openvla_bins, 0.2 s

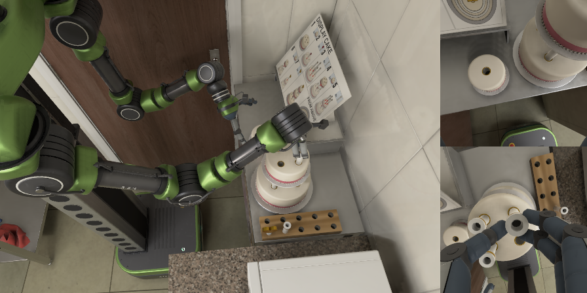R 245 5 943, 32 53 78, -6 84 -54, 12, tips 0 -14 144, 12 19 147, -12 11 145. L 109 -83 1127, 69 47 55, -19 85 -49, 126, tips 0 93 133, 12 -92 135, -12 -92 134. Base. Camera 1164, -8 -51 -86

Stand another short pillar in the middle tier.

130 137 143 128 128 128 0 128 128 128 128 128 128 128 128 128 128 128 128 128 128 128 255 128 128 128 128 128 128 128 128 128 128 128 128
